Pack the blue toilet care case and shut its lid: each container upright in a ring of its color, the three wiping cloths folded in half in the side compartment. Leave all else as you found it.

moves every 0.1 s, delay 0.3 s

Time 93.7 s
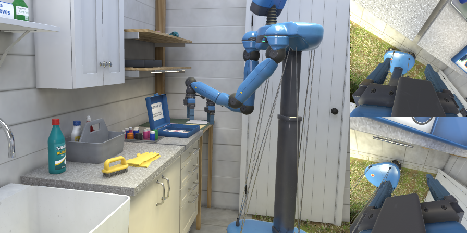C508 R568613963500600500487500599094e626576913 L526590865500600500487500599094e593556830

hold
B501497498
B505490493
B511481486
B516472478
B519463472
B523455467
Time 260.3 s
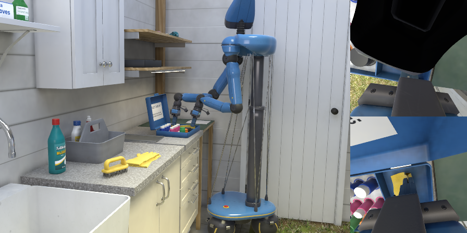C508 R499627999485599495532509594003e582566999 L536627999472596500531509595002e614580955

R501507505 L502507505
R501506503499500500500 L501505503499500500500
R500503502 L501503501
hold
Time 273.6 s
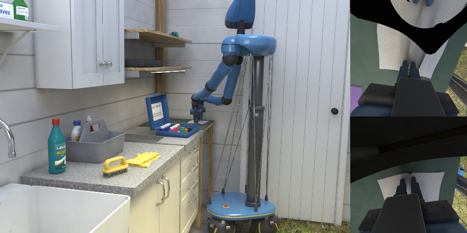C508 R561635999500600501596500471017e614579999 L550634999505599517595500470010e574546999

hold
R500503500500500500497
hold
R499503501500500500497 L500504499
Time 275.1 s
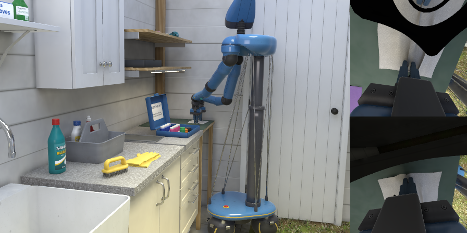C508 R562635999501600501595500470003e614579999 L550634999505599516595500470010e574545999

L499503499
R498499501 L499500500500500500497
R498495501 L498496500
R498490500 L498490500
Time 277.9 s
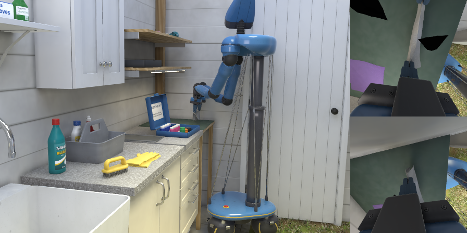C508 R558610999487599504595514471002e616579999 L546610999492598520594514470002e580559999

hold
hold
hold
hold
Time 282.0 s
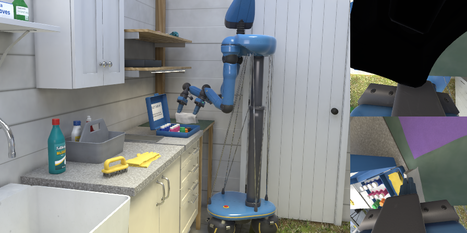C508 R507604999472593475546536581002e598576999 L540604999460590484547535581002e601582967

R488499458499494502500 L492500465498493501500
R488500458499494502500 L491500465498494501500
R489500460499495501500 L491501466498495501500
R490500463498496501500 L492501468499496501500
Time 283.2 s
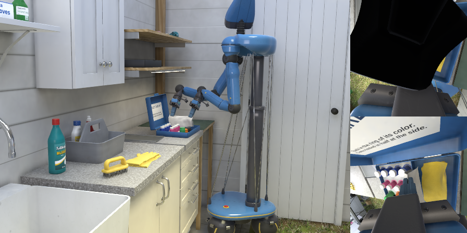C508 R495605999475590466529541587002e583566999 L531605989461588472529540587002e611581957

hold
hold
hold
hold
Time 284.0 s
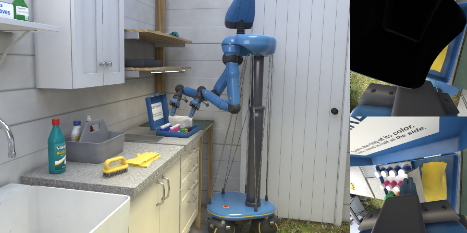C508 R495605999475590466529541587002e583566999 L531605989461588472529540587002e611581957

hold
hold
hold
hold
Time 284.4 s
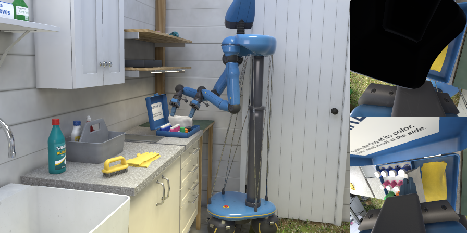C508 R495605999475591466529541587002e583566999 L531605989461588472529540587002e611581957

hold
hold
hold
hold
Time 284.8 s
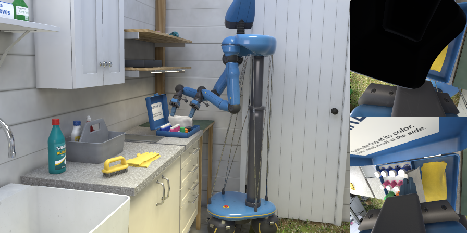C508 R495605999475591466529541587002e583566999 L531605989461588472529540587002e611581957

R501500501 L501500501500499500500
R502501508502500500500 L503500507501499500500
R504502516504500499500 L505500516503500499500
R506503522505500498500 L506502522506500498500
R507505526507500498500 L507504525507500498500
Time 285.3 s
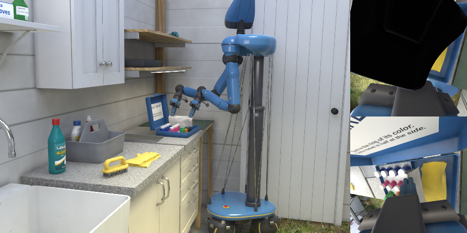C508 R495605999475591467529540587002e583567999 L531605990461588472529540587002e611581957

R507505525508500498500 L508505524507500498500
R506506523508500498500 L508506522508500498500
R505507519508500498500 L506507519509500498500
R505508515509500498500 L505507516509500498500
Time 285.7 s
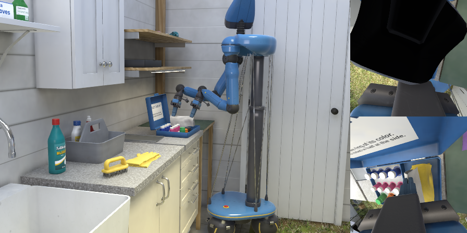C508 R499607999478594476530530590002e585568999 L534607999464591481530531590002e608581958

R504508513509500498500 L504508513509500497500
R503509511509500498500 L504510511509500497500
R502510508508500498500 L503510508508500498500
R502510504507500499500 L502510504507500499500
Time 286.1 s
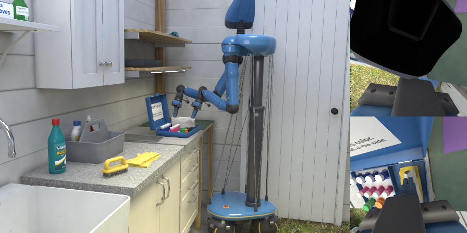C508 R501610999481597488531518593002e586569999 L537610999467594493531518593002e609581958

R500510498506500500500 L500510497506500499500
R498510492505500500500 L498510492505500500500
R496510488504500500500 L497510488504500500500
R496510486503500500500 L496510486503500500500
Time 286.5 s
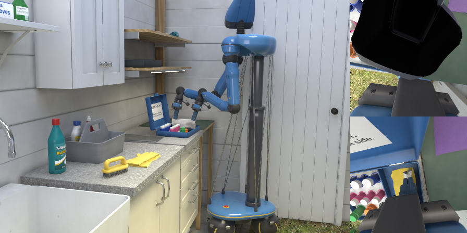C508 R501615999483599498531507595002e585568999 L537615999470595503531507595002e612581956

R496510487503500500500 L496510486503500501500
R496510487503500500500 L496510487503500501500
R496510486 L497510487502500500500
R496509486502500501500 L496510486
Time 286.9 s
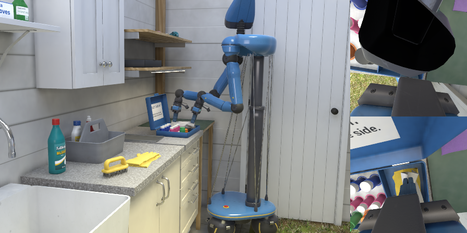C508 R500620999484599504531501595002e582565999 L535620999469595508531502595002e618580954

R496509487 L496509486501500500500
R496509488501500500500 L497509488502500500500
R496508489502500500500 L497508489502500499500
R497507490502500500500 L497508490
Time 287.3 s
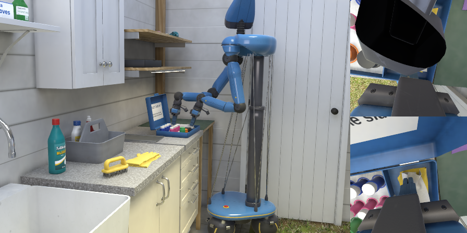C508 R498624999483598507532499595002e578561999 L533624998469595511532499595002e622579955

R497507491 L497507490501499500500
R497506492501500499500 L498506492502499500500
R498504494 L499505494
R499503496 L499503495
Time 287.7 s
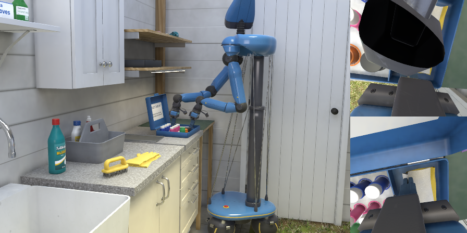C508 R496628999484598509532496595002e574556999 L532628993470595513531497595002e624579956

R500502498
hold
L501500500
hold
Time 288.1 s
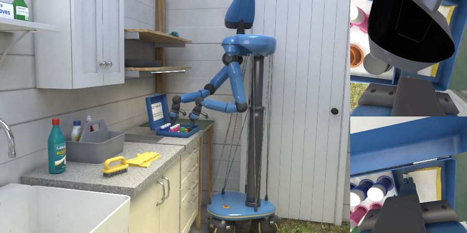C508 R495630999485598510532496595002e572553999 L531630991470594514531496595002e624579958

hold
R499500497 L500500498
R498500495 L499500496
R498499494 L498500494
R498499494 L498500493
R499500495 L499499495
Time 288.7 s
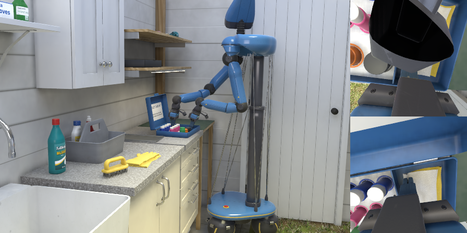C508 R495630999485598510532496595002e571551999 L531630991470594514531496595002e625579958

R499499497 L499499497
R499499499
hold
L500500500
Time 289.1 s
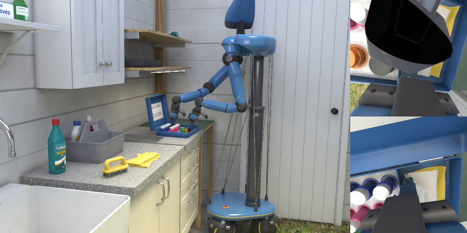C508 R494630999485598510532496595002e569549999 L530630988470594514531496595002e625579959

hold
R500500500501500500510 L500500500500501500510
R500500500501500500509 L501500500500501500509
hold
hold
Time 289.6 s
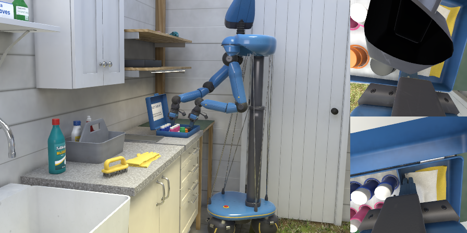C508 R494630999485598510532495595002e569548999 L530630988470594514531496595002e625579959

L500499500
hold
R500499500
R500497500 L500497500
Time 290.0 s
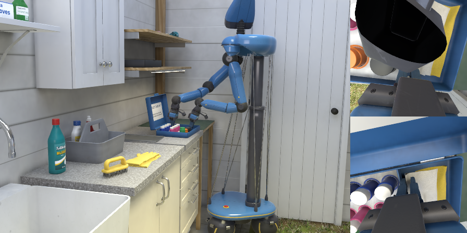C508 R494630999485598510532495595011e569548999 L530630988470594514532496595011e625579959

R501495500 L500495500
R500492499 L500492499
R500490498 L500490498
R500488497 L499488497
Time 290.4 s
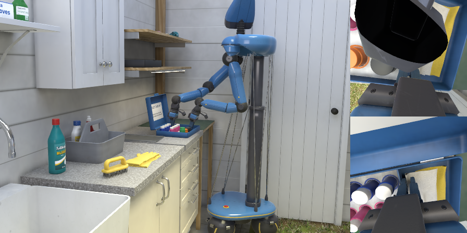C508 R494629999485598510532495595011e569548999 L530629988470594514532496595011e625579959

R500487497 L498485496
R499481498 L499479498
R501476501 L500475501
R502476505 L502476505
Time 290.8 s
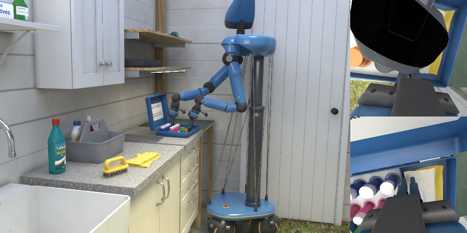C508 R494623999485598510532495595011e570549999 L530624987470594514532495595011e624579960

R503480509 L503479508
R503485511 L503485510
R503491510 L503491510
R502495506 L502496506
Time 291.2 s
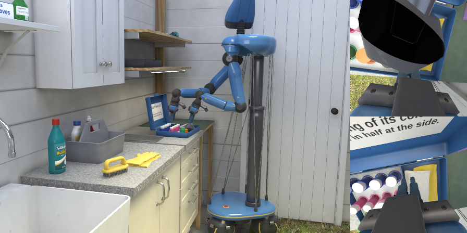C508 R495613999484598510531495595011e573553999 L531613989470594514532496595011e622579959

R501499501500500500500
hold
hold
L500499500
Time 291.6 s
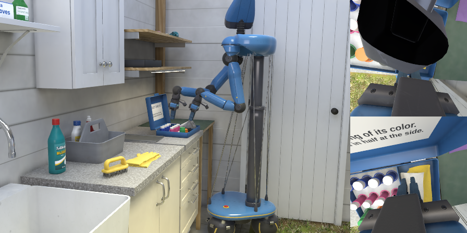C508 R496611999484598510532495595011e574555999 L531611992470594514532496595011e621579959

hold
L500500500500500500495
L500500500
hold
hold
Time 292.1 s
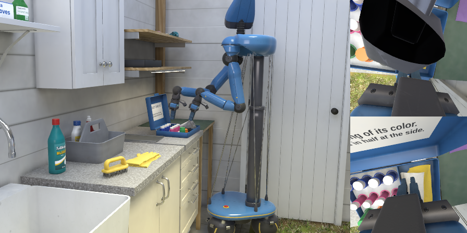C508 R496611999485598510532495595011e574555999 L531611991470594514532496595011e621579959

hold
L500500500500500500497
hold
hold
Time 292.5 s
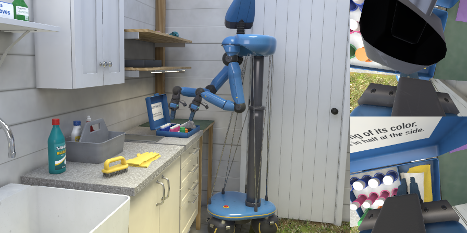C508 R495611999485598510532495595011e574555999 L531611991470594514532496595003e621579959

L501499503
L503498509
L504497515
L505498520
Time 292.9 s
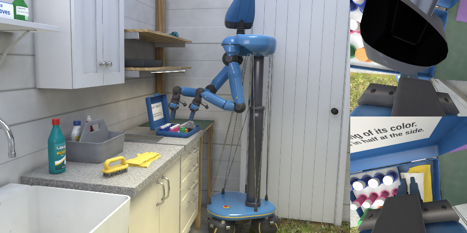C508 R495611999485598510532495595011e574555999 L531611992471594514532496595002e621579958

L506500523
L507503524
L506505522
L504507516
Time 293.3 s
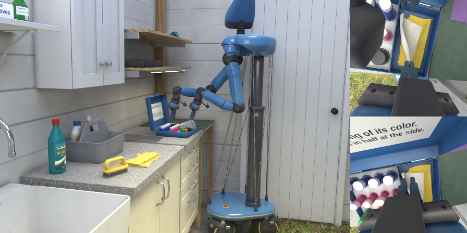C508 R496611999485598510532495595011e574555999 L534610999470594514532496595002e618580956

L503508509
L502510503
L500511497
L499511492
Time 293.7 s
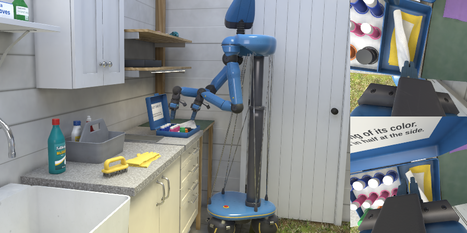C508 R495611999485598510532495595011e574555999 L536613999470595514532496595002e616580955

L498510489
L498511487
L498511486
L498511485
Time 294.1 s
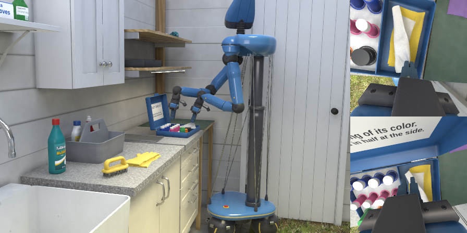C508 R495611999485598510532495595011e574555999 L535618999471595514532495595002e619580954

L497512484
L497512484
L498510486
L498508488
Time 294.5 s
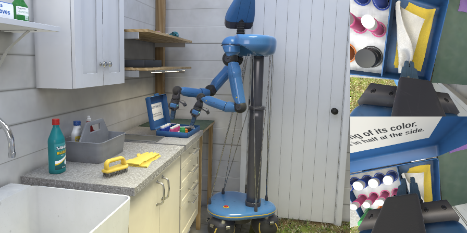C508 R496611999485598510532495595011e574555999 L534624998471594514532495595002e623579955

L498507489
L498506492
L499504496
L499501498
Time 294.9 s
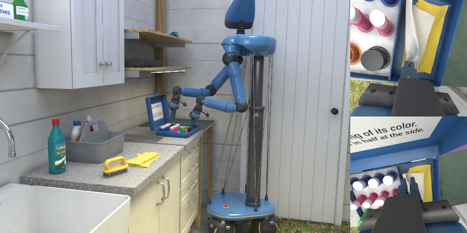C508 R496611999485598510532495595011e574555999 L533628992471594514532495595002e625578957

L500500499
hold
hold
R502499508500500500532
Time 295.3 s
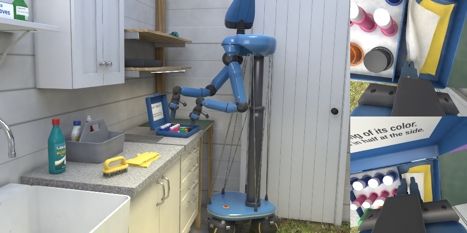C508 R496611999485598510532495595011e574555999 L532629991471594514532496595002e625578957

R504499518 L500500501
R505499525
R506500530
R507500532 L500498501
R508499534 L500496501
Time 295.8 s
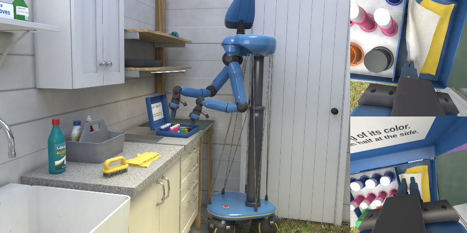C508 R497611999484598510532495595011e577559999 L532629991471594514532495595002e625578957

R508499534 L500493502
R507500534 L500489503
R506500534500502500500 L501484505
R505499535499503500500 L501481508
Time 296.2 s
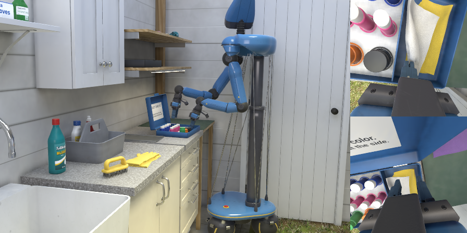C508 R500610999484598510532495595043e583566999 L532628992471594514532496595002e625578957

R504499535499504499500 L500479512
R503500535499504499500 L499478514
R503500534499504500500 L498478516
R504501534499504500500 L498479517
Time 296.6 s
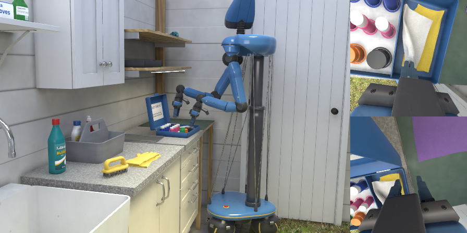C508 R503610999485598509534497594043e587570999 L533620994470594514532496595002e622579956

R504500534499504499500 L497480518
R504500534499504499500 L497483518
R503500532499503500500 L497486516
R503500528499503500500 L497489514
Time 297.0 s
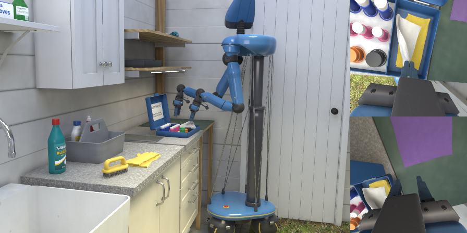C508 R505610999486599508540498592043e590572999 L532611999470594514532496595002e615580958

R502500522 L498493510
R502500515500502500500 L499496505
R501499507 L500497502
R500499502
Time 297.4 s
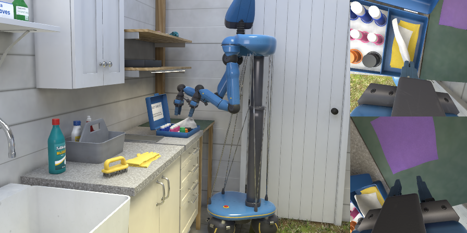C508 R507610999487599507544500590043e592573999 L531605999470594514532496595002e609581960

hold
hold
hold
L500500500
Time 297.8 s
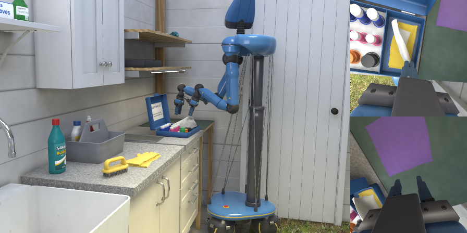C508 R507610999487599507546500589043e592573999 L531604999470594514532496595002e609581960

hold
L500501499
L501504498501500500500
L502508497
L502511496501500499500
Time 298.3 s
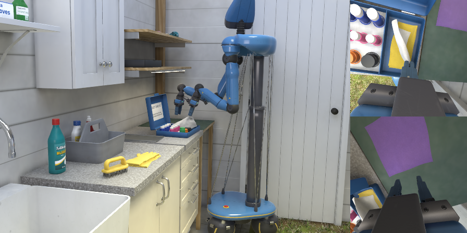C508 R507610999487599507546500589043e592573999 L531604999470594514532496595002e609581960

L503512495502500499500
L503513493
L502512491502500500500
L501512490
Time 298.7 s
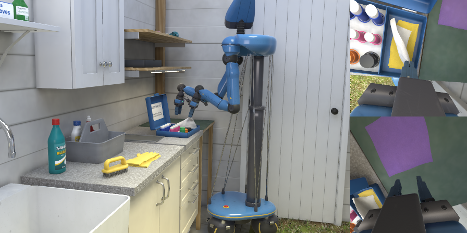C508 R507610999487599507546500589043e592573999 L531608999472595516532494595002e612581959

L500512490501499499500
L501511489502500499500
L501510489
L500510489501500500500
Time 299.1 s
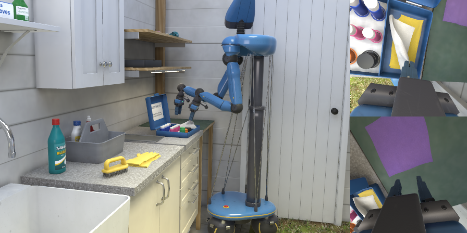C508 R507610999487599507546500589043e592573999 L532614999472594518532491594002e617580957

L500511489501499500500
L499511488502499500500
L499510489502500500500
L500511490501500499500
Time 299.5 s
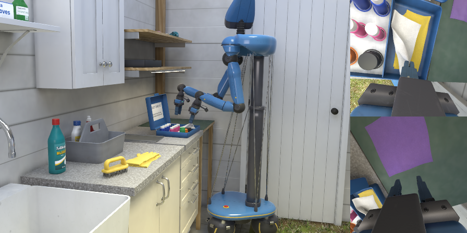C508 R507610999487599507546500589043e592573999 L532619999473594521531488594002e621579958

L501512491501500499500
L500511492502500500500
L500510494
L500507495
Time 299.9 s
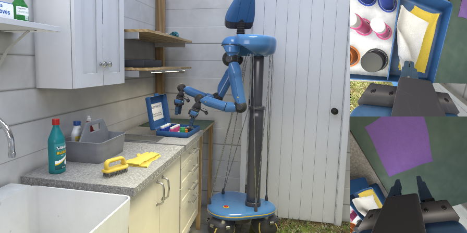C508 R507610999487599507546500589043e592573999 L532624994474594523531486594002e624579959

L500505497
L500503499500500499500
hold
hold
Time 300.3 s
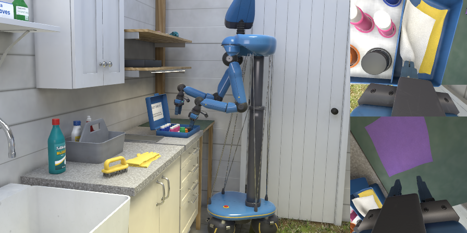C508 R507610999487599507546500589043e592573999 L531628992474593524531484594002e625579960

R499498492 L500496502500500501500
R497495484500499499500 L500492503
R495493477500498499500 L500489504499500502500
R494492473500498500497 L500488505499500502500
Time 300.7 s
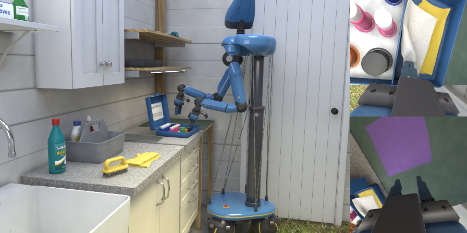C508 R507610999487599507546500589043e591573999 L531628992474594524531484594002e625579960

R493491470500498500497 L500487506499500502500
R493492468500498499500 L499486506499500502500
R494492468500497499500 L499486507499500502500
R494491468500497499500 L499486507499500502500
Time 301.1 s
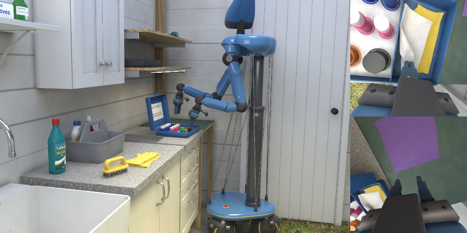C508 R504607999487599507543499590043e587571999 L532623994471593523531486594002e625579958

R493491468500498499500 L500486506499500502500
R493493468500498499500 L500486507499500502500
R494496467500498499500 L500486507
R495498467500498499500 L500486507500500501500
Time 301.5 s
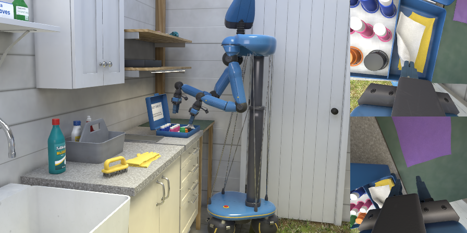C508 R501604999489599507540498592040e582567999 L531617997468593521532489594002e623579957

R495499467500498499500 L499486507499500502500
R494500467500498499500 L499486507
R495501467500498499500 L500486507499500501500
R495501468501497499500 L500486507499500501500
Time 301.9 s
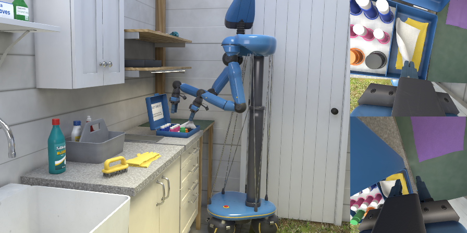C508 R498602999490599507537497593040e577562999 L531611999466592520532491594002e621579956

R495500470 L500487507
R496500473500498500500 L500489506500500501500
R497500479 L499491504
R498500486500499500500 L500494503499500501500
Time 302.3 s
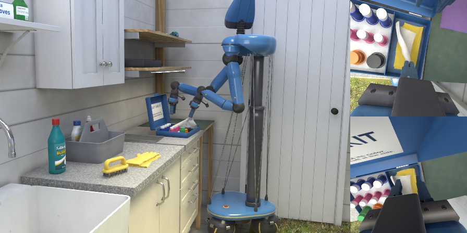C508 R495603999492599508534495594040e572555999 L531605999464592518532493595002e617580957

R499500493 L500497502
R500500498
R500499500
hold
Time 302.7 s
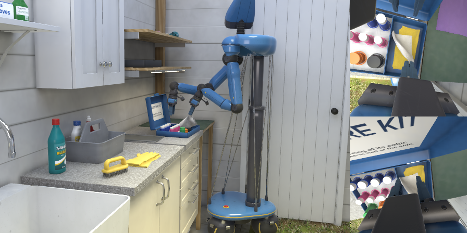C508 R494603999492599508532495595040e569552999 L531602999463591518532495595002e615580957

hold
hold
hold
hold
